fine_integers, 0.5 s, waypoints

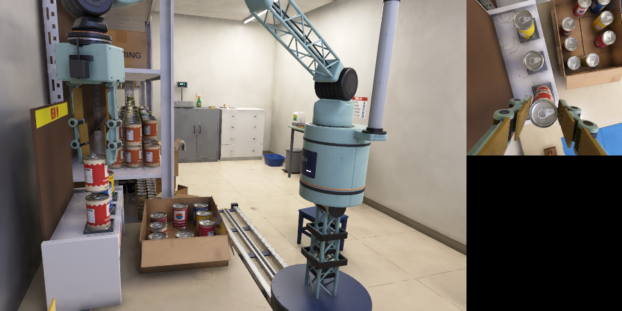R 958 434 1084, -1 0 -100, -93 36 1, 51. Base. Camera 869 1215 1244, -29 -93 -21, -96 29 4
95833,43356,108358,17661,-25871,-100,5130,0,0,0

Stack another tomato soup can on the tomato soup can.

95900,43372,107274,17730,-25954,-42,4222,10,-18,2
